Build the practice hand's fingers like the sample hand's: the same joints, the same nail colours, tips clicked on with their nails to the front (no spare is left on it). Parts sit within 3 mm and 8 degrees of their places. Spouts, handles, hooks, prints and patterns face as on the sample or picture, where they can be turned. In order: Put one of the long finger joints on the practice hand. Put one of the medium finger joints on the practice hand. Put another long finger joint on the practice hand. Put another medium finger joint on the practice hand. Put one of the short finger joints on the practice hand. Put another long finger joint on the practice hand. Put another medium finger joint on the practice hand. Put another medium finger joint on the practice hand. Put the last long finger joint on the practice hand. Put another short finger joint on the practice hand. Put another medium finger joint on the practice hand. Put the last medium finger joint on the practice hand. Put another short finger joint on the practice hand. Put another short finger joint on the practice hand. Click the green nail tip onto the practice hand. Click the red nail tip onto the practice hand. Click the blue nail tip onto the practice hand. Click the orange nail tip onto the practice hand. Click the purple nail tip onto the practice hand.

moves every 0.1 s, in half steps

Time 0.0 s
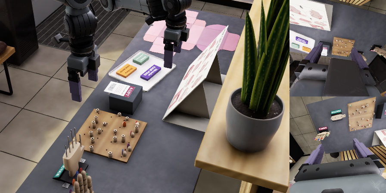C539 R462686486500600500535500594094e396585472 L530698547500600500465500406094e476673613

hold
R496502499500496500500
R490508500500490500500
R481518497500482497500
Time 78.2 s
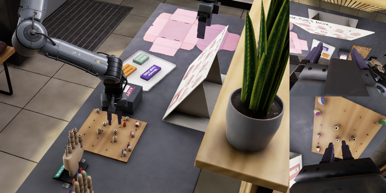C539 R479774545500600500401500484027e415670529 L564698596500600500465500406094e510673663

R502510504
hold
hold
hold
hold
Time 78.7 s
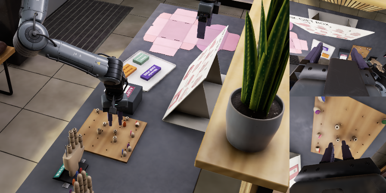C539 R479775545500600500401500484027e415670529 L564698596500600500465500406094e510673663

R498516499
R498534499
R500546500
R500548500
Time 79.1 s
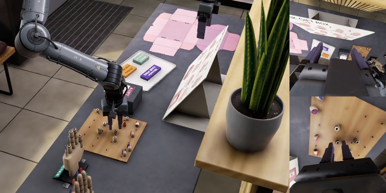C539 R479781545500600500401500484027e416673531 L564698596500600500465500406094e510673663

R500536500
R500518500
hold
hold
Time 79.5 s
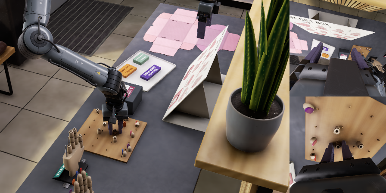C539 R479786545500600500401500484027e417676533 L564698596500600500465500406094e510673663

R500500500500498500473
hold
R500500500
hold
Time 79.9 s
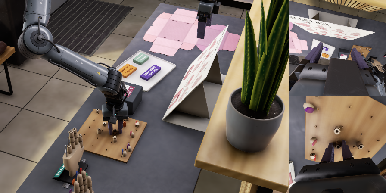C539 R479786545500600500401500483027e417675533 L564698596500600500465500406094e510673663

hold
hold
R500498500
R498484499500502500500
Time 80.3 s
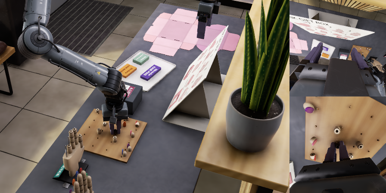C539 R479786545500600500401500483015e417675533 L564698596500600500465500406094e510673663

R498466496500504500500
R490442484500508500500
R480422471500514500500
R472416456500516500500
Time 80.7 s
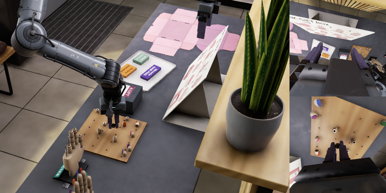C539 R477774542500600499401500489015e413668528 L564698596500600500465500406094e510673663

R465418448502518501500
R460422441502518501500
R457428436502518501500
R457432433500518500500
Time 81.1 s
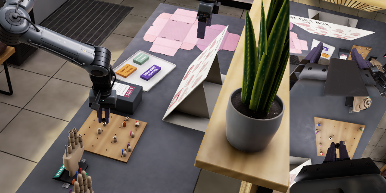C539 R468757529500600500400500503015e404651521 L564698596500600500465500406094e510673663

R455436432500518500500
R452438429500518500500
R452442426500518500500
R452446424500518500500
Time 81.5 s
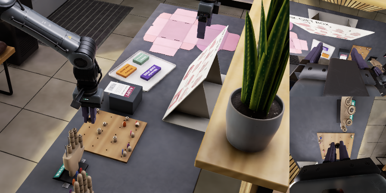C539 R458743513500600500401500517015e398630517 L564698596500600500465500406094e510673663

R450452422501518498500
R449462424501516498500
R452476429502516501500
R464498444499514502500
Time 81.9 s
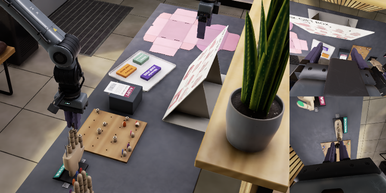C539 R447734497500600501405500530015e397614518 L563698596500600500465500406094e510673663

R477516462499510502500
R487520481
R495514493500502500500
hold
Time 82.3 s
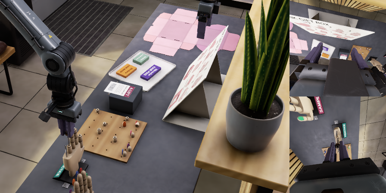C539 R443737491500600500406500535015e397616517 L564698596500600500465500406094e510673663

hold
hold
R500506500
R500514500
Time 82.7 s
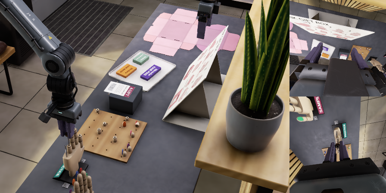C539 R443738491500600500406500535015e397616517 L564698596500600500465500406094e510673663

R500526503
R500536500
R500544500
R500546500
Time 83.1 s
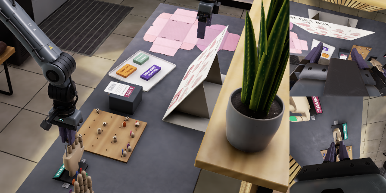C539 R443747491500600501406500535015e397624517 L564698596500600500465500406094e510673663

R500534500
R500516500
R500506497
hold
hold
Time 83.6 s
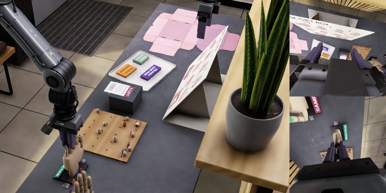C539 R443750491500600500406500535015e397628517 L564698596500600500465500406094e510673663

R500502500500500500512
hold
hold
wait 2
R500502500
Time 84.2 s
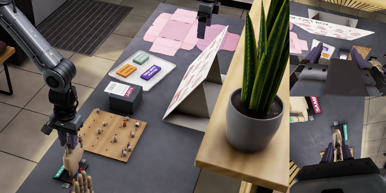C539 R443750491500600500406500535027e397629517 L564698596500600500465500406094e510673663

R500492500
R500474500
R500458500
R500448500
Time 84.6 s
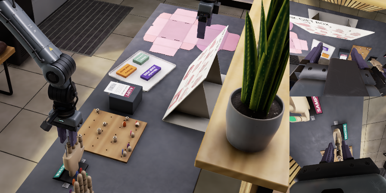C539 R443745491500600500406500535027e397623517 L564698596500600500465500406094e510673663

R505448512500502500500
R513456534500504500500
R521472559500504500500
R529494581500506500500
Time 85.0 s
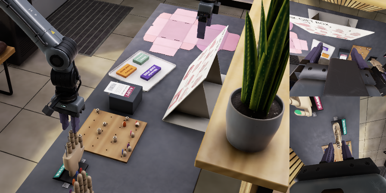C539 R446736499500600500407500537027e397614517 L564698596500600500465500406094e510673663

R534516591500506500500
R534538591501506498500
R532554586501508498500
R532564581500508500500
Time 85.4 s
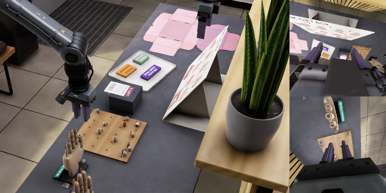C539 R452741516500600500409500541027e397625517 L564698596500600500465500406094e510673663

R530572577500508500500
R527576571500506500500
R525578567500506500500
R523580563500508500500
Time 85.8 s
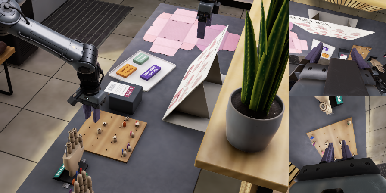C539 R459757533500600500411500546027e400648521 L564698596500600500465500406094e510673663

R519574552500506500500
R515562538500504500500
R508544522500504500500
R504524511
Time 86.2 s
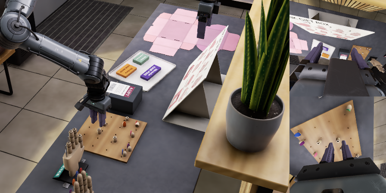C539 R463774544500600500414500550027e403662526 L564698596500600500465500406094e510673663

R500510503
hold
hold
hold
hold
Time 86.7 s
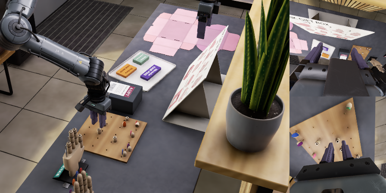C539 R463775544500600500414500550027e403663527 L564698596500600500465500406094e510673663

R500514500
R500530500
R500540500
R500542500
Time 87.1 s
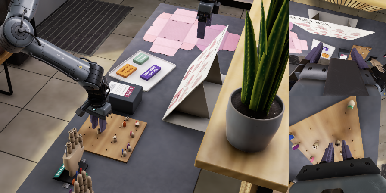C539 R463782544500600500414500550027e404666528 L564698596500600500465500406094e510673663

R500530500
R502514501
R501504498
hold
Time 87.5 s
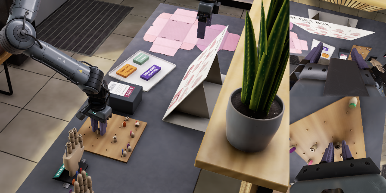C539 R463785544500600500414500550027e405669530 L564698596500600500465500406094e510673663

hold
R499500502500500500473
hold
R500500500
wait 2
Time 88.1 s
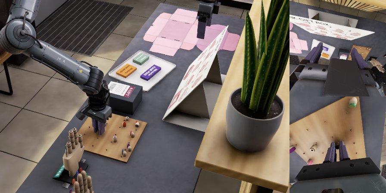C539 R463785544500600500414500550014e405669530 L564698596500600500465500406094e510673663

hold
R500498500
R500486500
R498468496
R494444485500498500500
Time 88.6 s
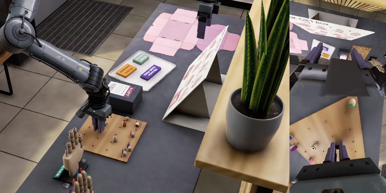C539 R463781544500600500414500550014e404667529 L564698596500600500465500406094e510673663

R490424474500496500500
R484418460500494500500
R480418449500494500500
R478422442502494501500
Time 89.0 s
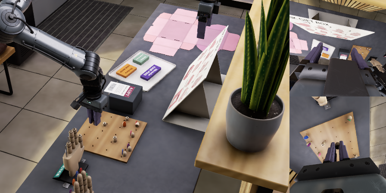C539 R460766537500600500412501547014e400651522 L564698596500600500465500406094e510673663

R479426438502494501500
R477430434500494500500
R474432431500494500500
R472436427500494500500
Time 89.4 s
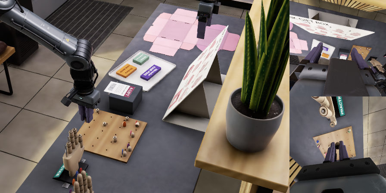C539 R454748521500600500410500543014e397631517 L564698596500600500465500406094e510673663

R473440426500492500500
R471444422500494500500
R470450420500494500500
R472462425500494500500
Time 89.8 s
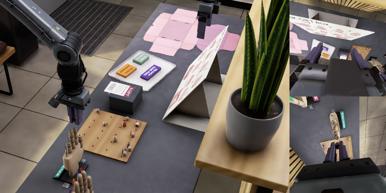C539 R449736506500600500408500539014e397613517 L564698596500600500465500406094e510673663

R475478433500496500500
R482500449500496500500
R488518467
R493520484
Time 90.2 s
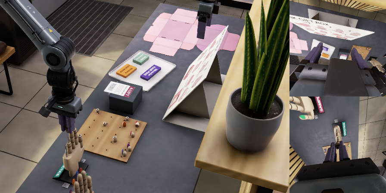C539 R444734492500600500406500535014e397612518 L564698596500600500465500406094e510673663

R497512495
hold
R500502500
hold
hold
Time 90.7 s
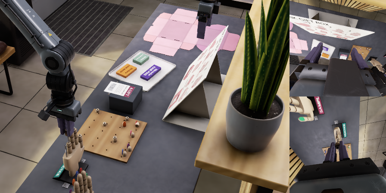C539 R443736491500600500406500535014e397613517 L564698596500600500465500406094e510673663

R500506500
R500512500
R500518500
R500524500
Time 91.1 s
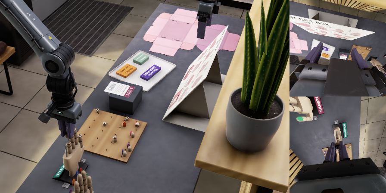C539 R443739491500600500406500535014e397616517 L564698596500600500465500406094e510673663

R500532500
R500536500
R500526500
R500512500
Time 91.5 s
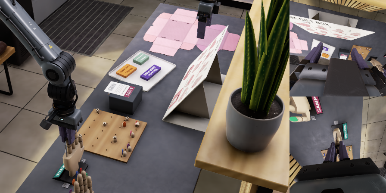C539 R443745491500600500406500535014e397623517 L564698596500600500465500406094e510673663

R500504500
R500502500
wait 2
R500502500500498500513
hold
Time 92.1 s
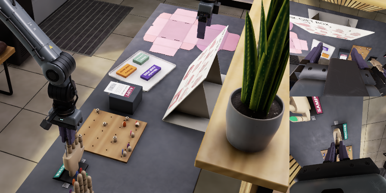C539 R443745491500600500406500534014e397623517 L564698596500600500465500406094e510673663

hold
hold
hold
hold
R500492500
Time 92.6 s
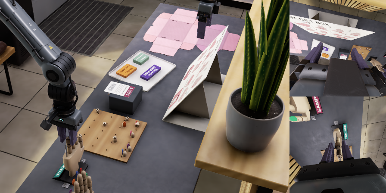C539 R443745491500600500406500534027e397623517 L564698596500600500465500406094e510673663

R500478500
R502468501
R506464508
R519466524
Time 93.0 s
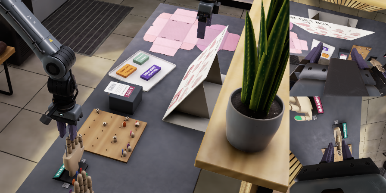C539 R444739492500600500406500534027e397617517 L564698596500600500465500406094e510673663

R537472543
R551490558
R559514567
R559536570
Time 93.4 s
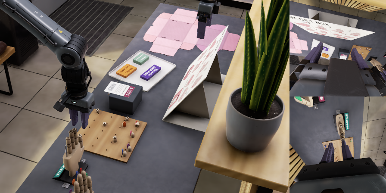C539 R454737504500600500406500534027e397622517 L564698596500600500465500406094e510673663

R556550567
R553560562
R549566556e530598514
R548570555
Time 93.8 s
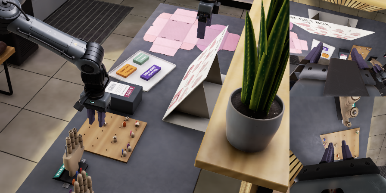C539 R465748516500600500406500535027e402645519 L564698596500600500465500406094e510673663

R546572551
R542576550
R540574546
R533564538
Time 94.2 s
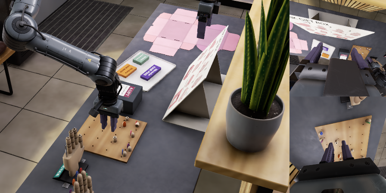C539 R476766529500600500406500534027e410663525 L564698596500600500465500406094e510673663

R522550526
R513534516
R506518505
R503508503
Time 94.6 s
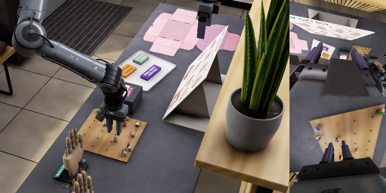C539 R479774533500600500406500535027e414670529 L564698596500600500465500406094e510673663

hold
hold
hold
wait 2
R500514500
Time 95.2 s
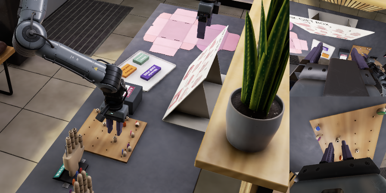C539 R479775533500600500406500535027e414670529 L564698596500600500465500406094e510673663

R498528499
R499538502
R502538501
R500528500
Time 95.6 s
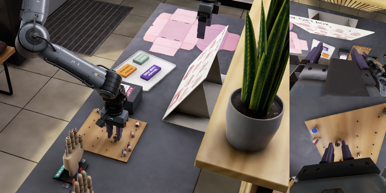C539 R479781533500600500406500534027e416673531 L564698596500600500465500406094e510673663

R500514500
hold
R501502498
R501500498500500500473
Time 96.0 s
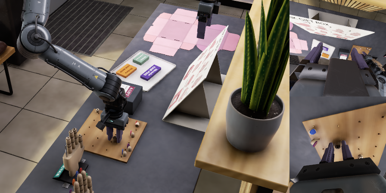C539 R479784533500600500406500534027e417674532 L564698596500600500465500406094e510673663

hold
hold
hold
hold
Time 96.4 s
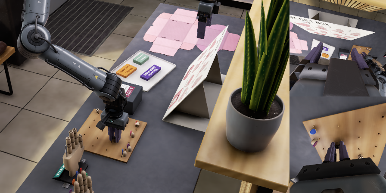C539 R479784533500600500406500534015e417674532 L564698596500600500465500406094e510673663

hold
R500498500
R498488499
R495472496
R486452483
